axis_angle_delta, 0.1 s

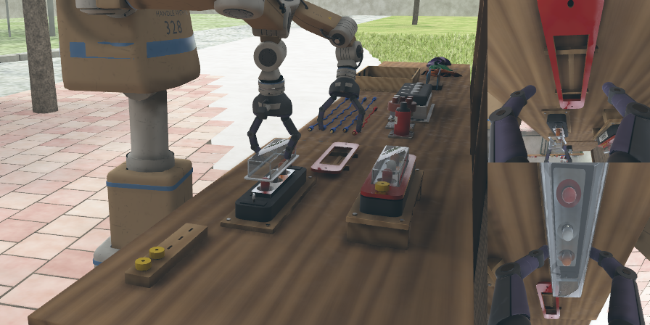R 346 -79 123, 2 14 -99, -99 16 0, 50, tips 0 -33 146, 0 34 147. L 481 351 97, -6 -40 -91, 99 -15 0, 98, tips 0 58 146, 0 -57 147. Base. Camera 546 -1359 476, -20 94 -28, 98 21 0

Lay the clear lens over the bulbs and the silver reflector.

right position: 0.1 0.0 -0.4; rotation: -0.12 -0.67 -0.73 0.1; gripper: 3.6; thumb: 0.0 1.4 -0.3; index: 0.0 -2.1 -0.5
left position: 0.0 0.0 0.0; gripper: 9.8; thumb: 0.0 -0.1 0.0; index: 0.0 0.0 0.0
base: 0.0 0.0 0.0
